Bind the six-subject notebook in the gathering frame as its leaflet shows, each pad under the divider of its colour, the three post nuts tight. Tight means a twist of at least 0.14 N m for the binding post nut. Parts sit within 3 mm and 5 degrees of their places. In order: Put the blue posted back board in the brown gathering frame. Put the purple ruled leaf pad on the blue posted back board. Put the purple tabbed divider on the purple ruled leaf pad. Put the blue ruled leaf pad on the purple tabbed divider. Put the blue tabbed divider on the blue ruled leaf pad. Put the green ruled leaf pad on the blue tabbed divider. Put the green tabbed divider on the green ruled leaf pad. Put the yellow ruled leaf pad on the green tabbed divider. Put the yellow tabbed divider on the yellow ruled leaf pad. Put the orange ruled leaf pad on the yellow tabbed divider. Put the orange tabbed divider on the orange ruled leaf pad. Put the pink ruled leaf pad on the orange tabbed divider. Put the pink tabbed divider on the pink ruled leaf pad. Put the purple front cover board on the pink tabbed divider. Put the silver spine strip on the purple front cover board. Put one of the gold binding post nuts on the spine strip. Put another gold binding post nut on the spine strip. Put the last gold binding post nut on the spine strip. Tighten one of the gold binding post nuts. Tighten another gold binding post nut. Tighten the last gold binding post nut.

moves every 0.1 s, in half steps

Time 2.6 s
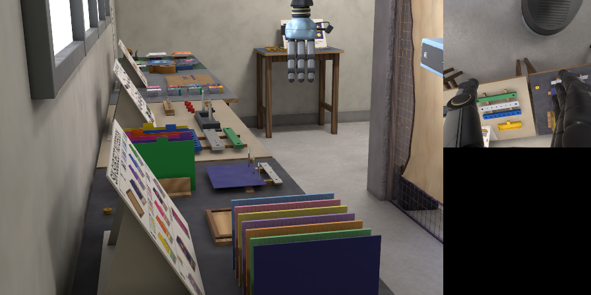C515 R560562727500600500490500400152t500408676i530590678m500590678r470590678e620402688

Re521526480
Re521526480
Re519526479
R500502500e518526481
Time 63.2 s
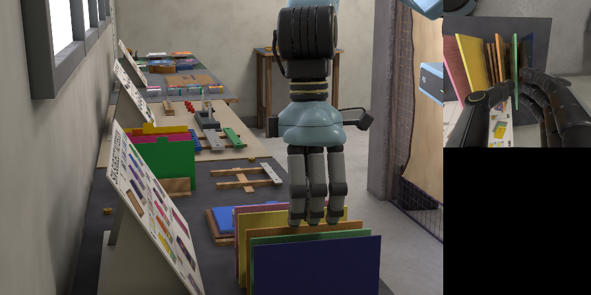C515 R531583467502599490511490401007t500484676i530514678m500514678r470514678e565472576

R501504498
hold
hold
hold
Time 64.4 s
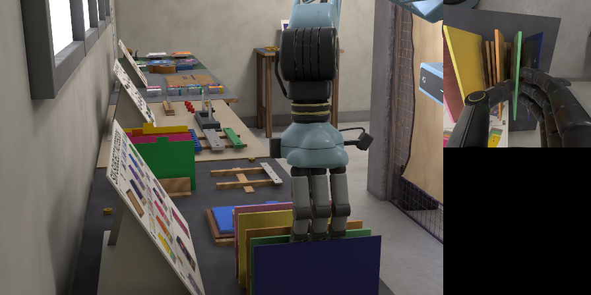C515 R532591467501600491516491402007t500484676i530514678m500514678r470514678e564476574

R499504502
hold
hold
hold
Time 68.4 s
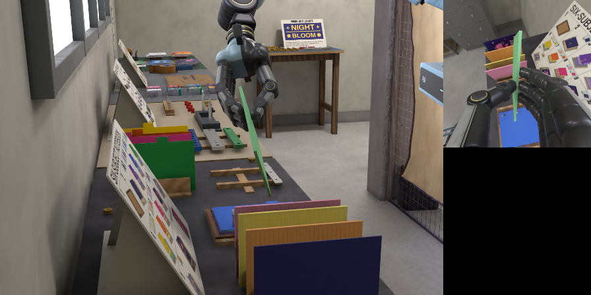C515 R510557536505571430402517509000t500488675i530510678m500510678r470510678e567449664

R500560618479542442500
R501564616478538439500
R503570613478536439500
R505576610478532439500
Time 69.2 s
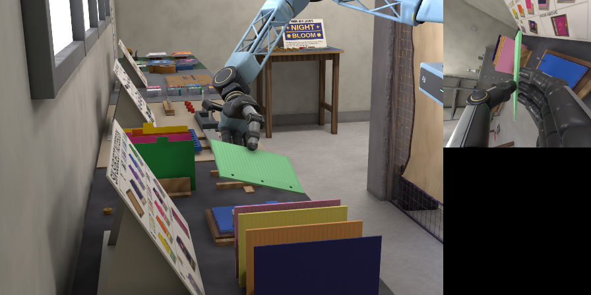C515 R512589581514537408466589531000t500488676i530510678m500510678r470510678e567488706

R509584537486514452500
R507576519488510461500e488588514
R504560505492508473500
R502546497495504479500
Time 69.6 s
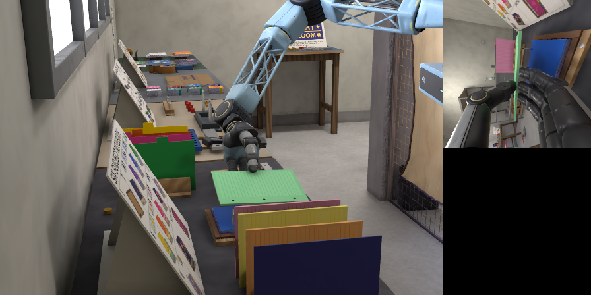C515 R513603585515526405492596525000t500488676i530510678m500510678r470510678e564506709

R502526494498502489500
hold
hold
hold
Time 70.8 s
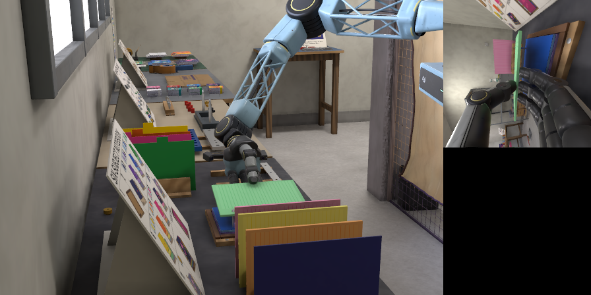C515 R513610584515521403496598521000t500488676i530510678m500510678r470510678e563516710

R501508498
R498508499
hold
R500502500498500499500
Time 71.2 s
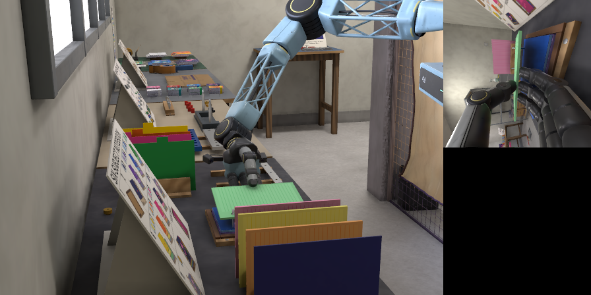C515 R513611584515521403496598521000t500488676i530510678m500510678r470510678e563517709

hold
hold
R500502500t500516493i500491496m500492497r500491497
R500504500t500505498i500497499m500497499r500497499
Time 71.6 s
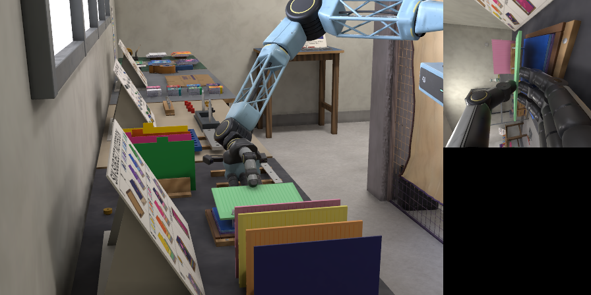C515 R513612584515521403496598521000t500487676i530510678m500510678r470510678e563517709

R501506498t500499500i500501500m500501500r500501500
R501508498
R500510500i500501500m500501500r500501500
R499510504t500500499
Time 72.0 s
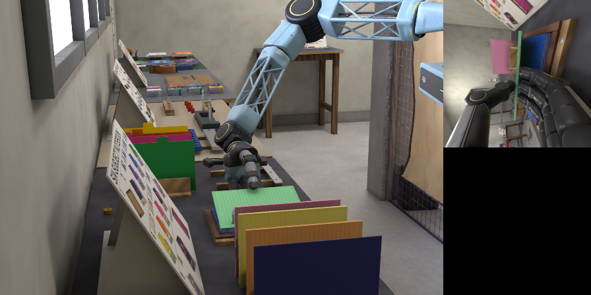C515 R513614584515521403497598520003t500485676i530512679m500512678r470512679e562519709

R499508509t500498499i500502499m500502499r500502499
R498506513
R497508519m500501500r500504500
R496506527r500504501
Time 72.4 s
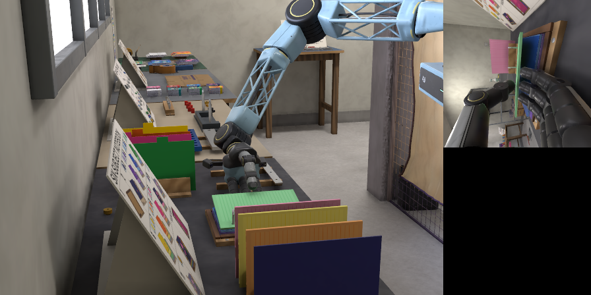C515 R513615587515521403497598520007t500484675i530514678m500514677r470514678e563520709

R494500534t500501500r500501500
R493488539
R495464535504500501500
R495438533511500502500t500500501e519428515
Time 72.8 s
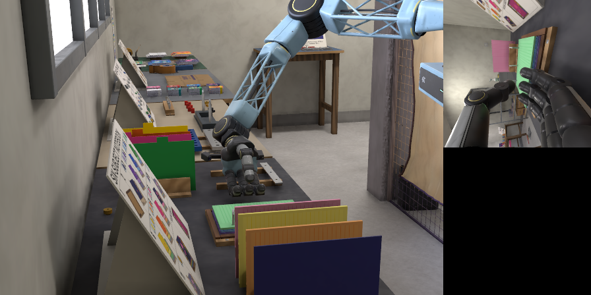C515 R512610595515523404496597522006t500484675i530514678m500513678r470514678e565516712

R493414536524498504500m500501500e531394519
R487404544534498506500t500499500e542370516
R474408545543500508500e537358496
R465426541549500506500e525364471
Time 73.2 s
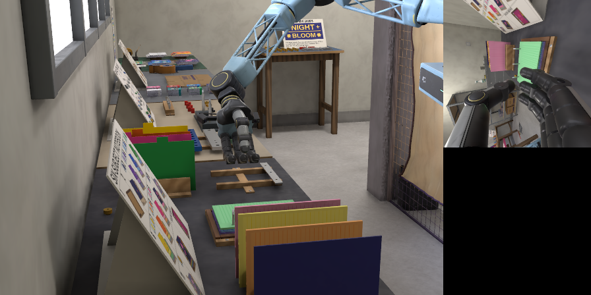C515 R509595603514543411493590542007t500484676i530514678m500514678r470514678e572491715

R453438538553498507500e511372447
R430444539559498509500e499382427
R409448538565500510500e486400411
R399458531564500509500e474432407
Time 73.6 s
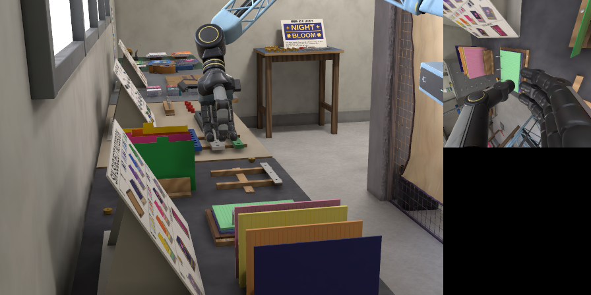C515 R496584611510575435488566574008t500483676i530514678m500514678r470515678e573468702

R398468525559500509500e465458406
R398476523554500510500e458466394
R398480518549500509500e453472381
R401484515548500508500e452482375
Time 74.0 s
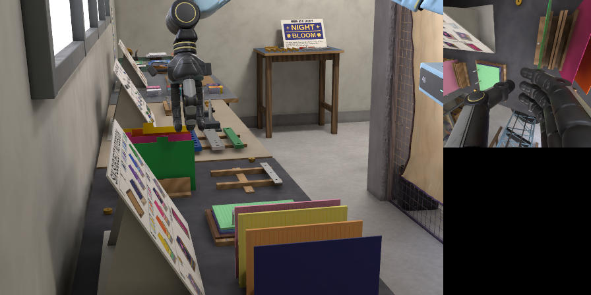C515 R472578618505595470485530594008t500483676i530514678m500514678r470515678e565461682

R402492513548500508500e450498374
R408504510548500508500e451514380
R423516506543500508500e456524393
R445526503536500507500e464528410
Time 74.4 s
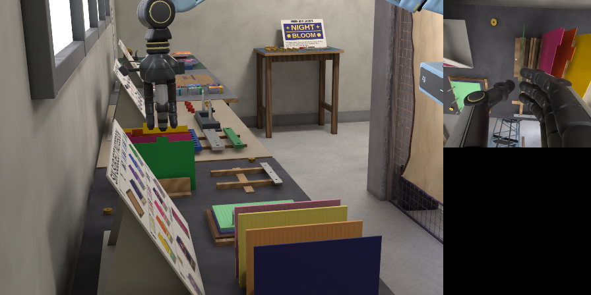C515 R457578620501600496485504599008t500483676i530514678m500514678r470515678e556464660

R466532504527500506500e476522433
R484530502519500503500e484516456
R496520499511500502500
hold
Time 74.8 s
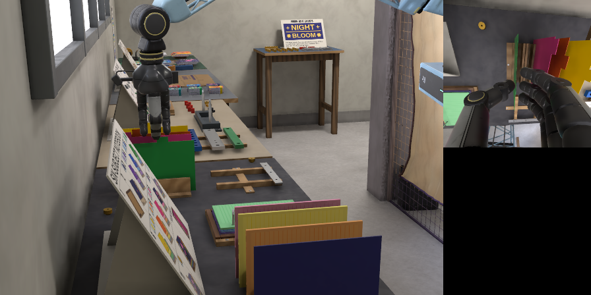C515 R452583621499600509485490598008t500483676i530514678m500514678r470515678e552467651

hold
R501514498
R501528498
R502534501498500499500
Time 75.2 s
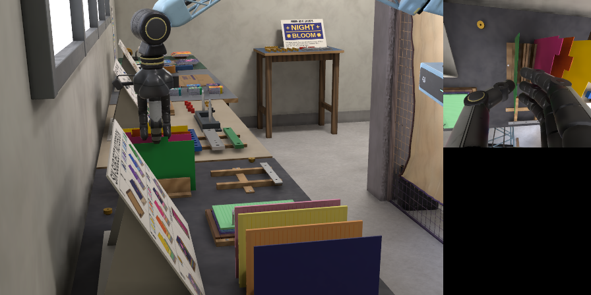C515 R452587621498599510485490598008t500483676i530514678m500514678r470515678e551468650

R502528501
R502524501
R500520500
R500514500
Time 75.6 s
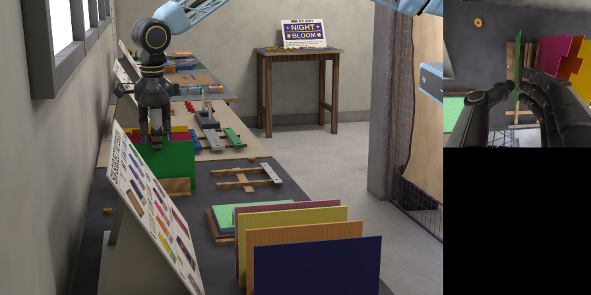C515 R452591621499600509485491598008t500483676i530514678m500514678r470515678e550471650

R500508500
R500502500
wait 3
Rt500501500i500499500m500499500r500499500
Rt500504500i500496500m500496500r500496500
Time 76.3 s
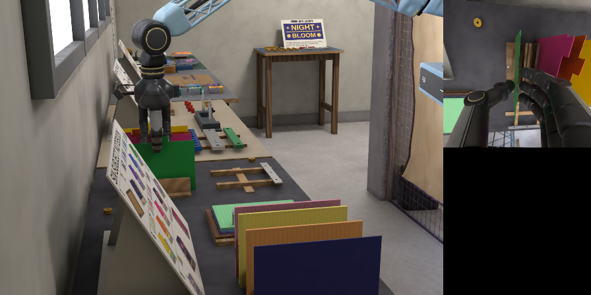C515 R452592621499600509485491598008t500483676i530514678m500514678r470515678e550471650

hold
Rt500504500i500495500m500496500r500496500
Rt500504500i500495500m500495500r500496500
Rt500504500r500496500
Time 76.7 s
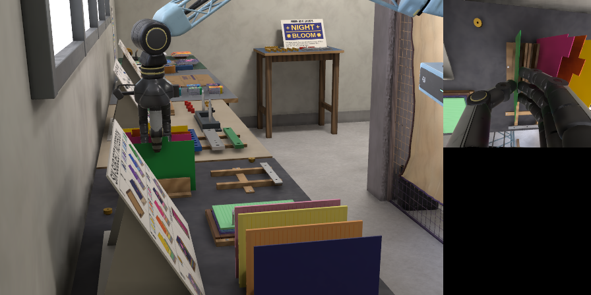C515 R452592621499600509485491598000t500487676i530510678m500510678r470510678e550471650

Rt500503498i500499499m500499499r500499499
Rt500511494i500495497m500496497r500496497
Rt500519490i500491495m500492496r500492496
Rt500519490i500490495m500490496r500491496
R500496500r500491496
R500476500i500490496
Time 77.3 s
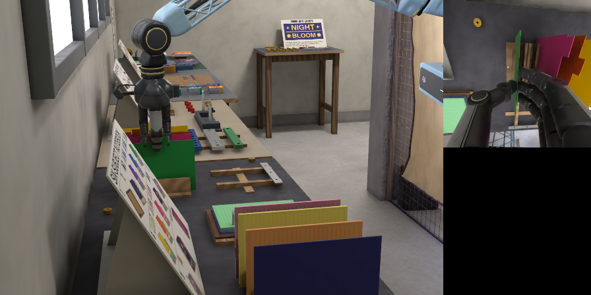C515 R452592621499600509485491598000t500490675i530508677m500509677r470509677e550471650

R504454498497500501500
R517436492493500500500e521462522
R535438485485500497500e529456536
R563470475466500494500e536452554
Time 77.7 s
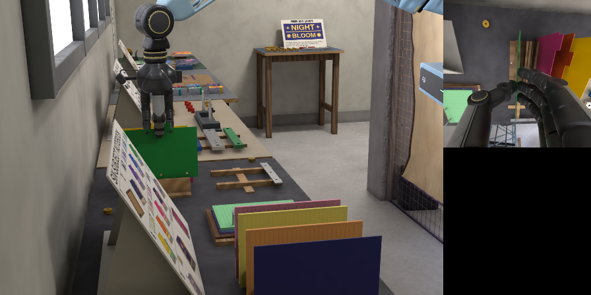C515 R454583620498600506485494599000t500490675i530508677m500509677r470509677e554464654

R588506463446498490500e540456566
R603530459436500488500e538472576
R605532453433500488500e531488579
R607536449431500487500e522510585
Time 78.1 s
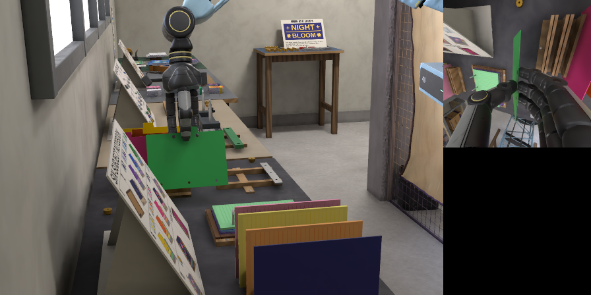C515 R472584611504596471485529595000t500490674i530508677m500509677r470509677e562457667

R605536448431500487500e514530587
R604538447430500489500e504552590
R604540443427500489500e495576589
R598542441429500488500e484596576
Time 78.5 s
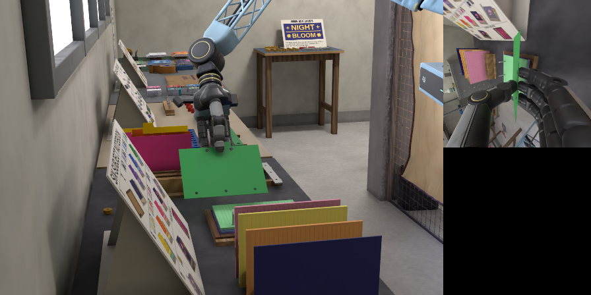C515 R496592597512568427489573567000t500490674i530508677m500509677r470509677e563465683

R587546443433500488500e474612560
R568548449441500491500e472620551
R552550458450500492500
R533546469464500493500
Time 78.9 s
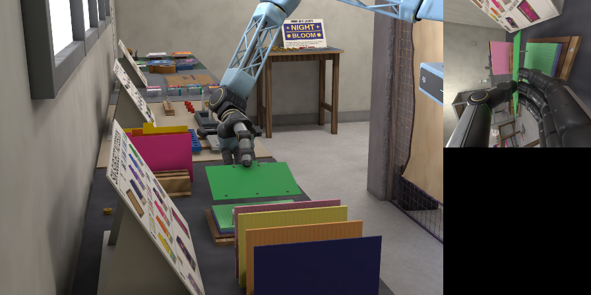C515 R511600586515533407494594532000t500490674i530508677m500509677r470509677e559487693

R518540481479500495500
R509526487
hold
hold
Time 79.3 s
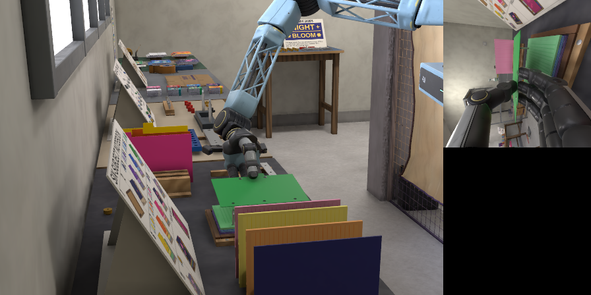C515 R513606583516524404496597523000t500490674i530508677m500509677r470509677e557499696

hold
R500502500
R500508500503502499500
R501514498506504499500
R501516498
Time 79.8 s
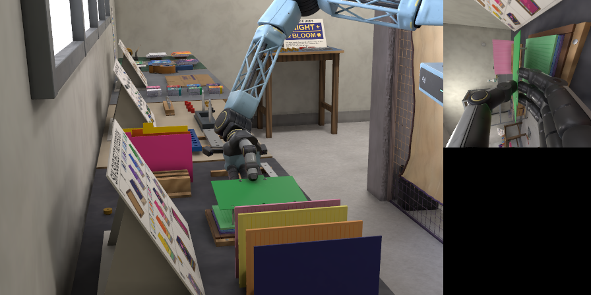C515 R513607583515526404496597525000t500490674i530508677m500509677r470509677e557498696

R500514500
R500510500
R501508498
R502508497
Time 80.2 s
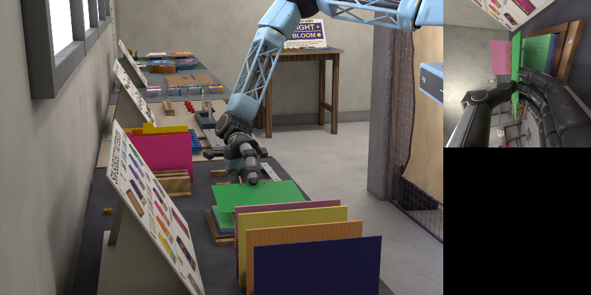C515 R513610583514526405497597526000t500490674i530508677m500509677r470509677e556500696

R501508498
R500508500
R500508500
R500506500
